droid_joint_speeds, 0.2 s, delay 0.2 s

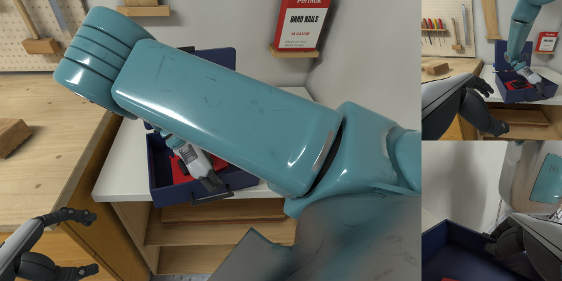R joints 107 -19 147 89 30 77 11, 309 -325 1066, -27 -42 -87, -85 52 2, 0, tips 15 44 122, 18 59 124, 4 59 125. L joints 68 45 -86 134 36 -40 93, 332 -25 1163, -22 -66 -72, -91 40 -9, 71, tips 15 -4 124, 21 -89 126, 4 -90 126. Torso joints 474. Camera 81 -60 1536, 50 -53 -69, -73 -69 0

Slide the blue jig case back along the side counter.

[0.11, 0.06, 0.01, 0.40, -0.20, -0.45, -0.31, 1.00, 0.000, 0.000, 0.000, 0.000, 0.000, 0.000, 0.000, 0.000, 0.000, 0.01, 0.00, 0.00, 0.00, 0.01, 0.00, 0.00, 0.26, 0.000, 0.000, 0.000, 0.000, 0.000, 0.000, 0.000, 0.000, 0.000, -0.003]
